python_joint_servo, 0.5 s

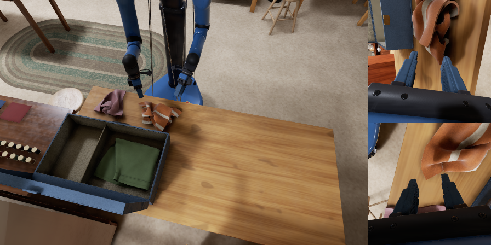R joints -21 6 113 3 -105 77, 471 -55 95, 20 14 -97, 80 55 24, 42. L joints 2 -30 128 20 -46 66, 430 173 103, 80 -22 -56, -54 15 -83, 43. Torso joints 666. Base. Camera 1170 414 1170, -46 -13 -88, -25 97 -1
right.servo_j([-0.361, 0.100, 1.968, 0.058, -1.831, 1.352])
right.gripper.move(0.042)
left.servo_j([0.034, -0.518, 2.242, 0.344, -0.801, 1.155])
left.gripper.move(0.043)
torso.move(0.666)
base.move(0.000, 0.000, 0.000)

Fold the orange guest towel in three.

right.servo_j([-0.352, 0.083, 1.947, 0.065, -1.795, 1.322])
left.servo_j([-0.007, -0.539, 2.188, 0.377, -0.687, 1.127])
